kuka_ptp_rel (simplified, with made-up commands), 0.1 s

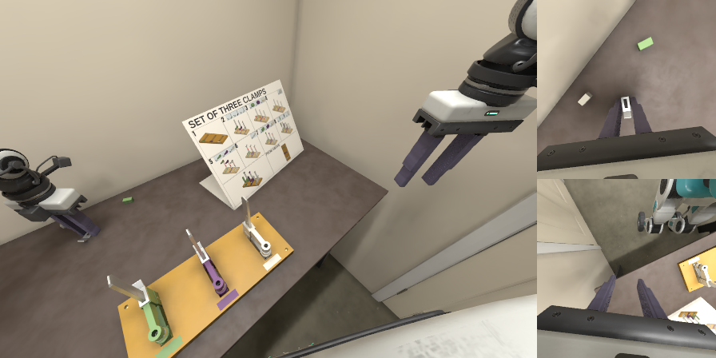R joints 108 80 -82 119 -74 110 -130, 339 -370 1068, 0 0 -100, 15 99 0, 50. L joints 84 56 -97 70 -89 77 1, 528 435 842, 0 0 -100, -23 -97 0, 22. Torso joints 368. Base. Camera 149 -18 1338, 68 -15 -72, -22 -97 0

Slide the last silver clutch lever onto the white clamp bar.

L: GRIP(0.0)
